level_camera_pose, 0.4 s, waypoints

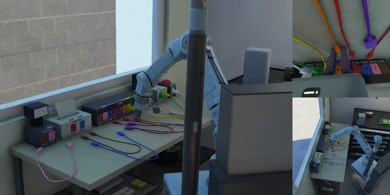R -35 637 1748, -23 97 11, -43 0 -91, 12. Base. Camera 651, 0 29 96, 100 -1 0
R491659687477597511457500409012 B500500500

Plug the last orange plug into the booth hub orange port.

R492656687477597511457500410000
